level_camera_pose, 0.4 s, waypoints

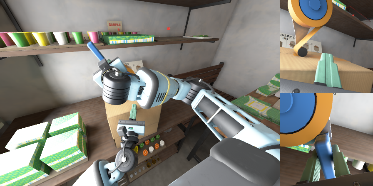R -145 125 407, -39 -2 92, -81 47 -34, 22. L -27 313 336, 8 -34 94, 100 0 -9, 0. Base. Head -25 34. Camera 607, 0 56 83, 100 0 0
R464531352461498592419547466022 L493578334508466594600500491000 B500500500 E500500

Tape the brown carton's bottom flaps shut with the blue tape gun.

R448535345460499592424557468000 L493579334508467594600499491000
